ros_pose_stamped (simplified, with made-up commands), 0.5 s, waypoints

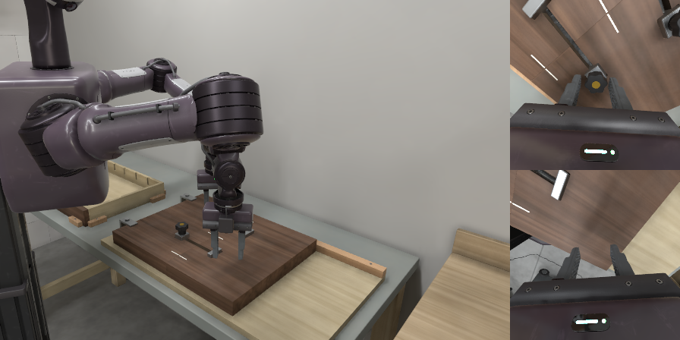R 387 -149 108, 0 0 -100, 91 -41 0, 48. L 438 141 81, 1 0 -100, -98 20 -1, 44. Base. Camera 147 -933 630, 34 87 -35, 94 -35 3
right_pose: {position: {x: 0.3874, y: -0.1490, z: 0.1083}, orientation: {x: 0.839, y: 0.543, z: 0.000, w: 0.002}}
right_gripper: {position: 0.0483}
left_pose: {position: {x: 0.4375, y: 0.1406, z: 0.0811}, orientation: {x: -0.631, y: 0.776, z: -0.002, w: 0.002}}
left_gripper: {position: 0.0443}
base: {forward: 0.0000, left: 0.0000, turn_left: 0.000}

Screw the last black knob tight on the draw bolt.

right_pose: {position: {x: 0.3873, y: -0.1490, z: 0.1084}, orientation: {x: 0.840, y: 0.543, z: 0.000, w: 0.002}}
left_pose: {position: {x: 0.4381, y: 0.1414, z: 0.0805}, orientation: {x: -0.953, y: 0.303, z: 0.000, w: 0.002}}
left_gripper: {position: 0.0263}
base: {forward: 0.0001, left: -0.0001, turn_left: 0.000}
